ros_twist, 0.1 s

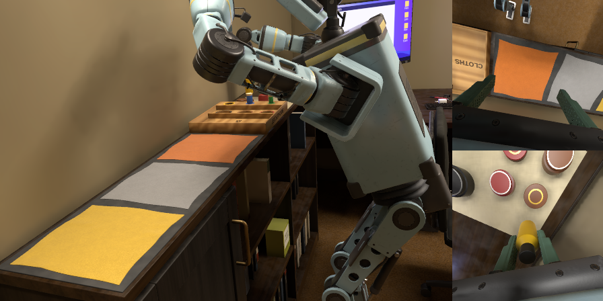R 545 -476 85, -1 0 -100, 76 65 0, 34. L 385 197 259, 0 0 -100, 0 100 0, 110. Base. Camera -106 1345 429, 38 -86 -33, -92 -37 -10

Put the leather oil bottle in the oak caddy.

right_twist: {linear: {x: 0.012, y: 0.155, z: 0.072}, angular: {x: 0.00, y: 0.00, z: 0.00}}
right_gripper: {position: 0.032}
left_twist: {linear: {x: 0.000, y: 0.000, z: 0.000}, angular: {x: 0.00, y: 0.00, z: 0.00}}
left_gripper: {position: 0.110}
cmd_vel: {linear: {x: 0.000, y: 0.000}, angular: {z: 0.00}}
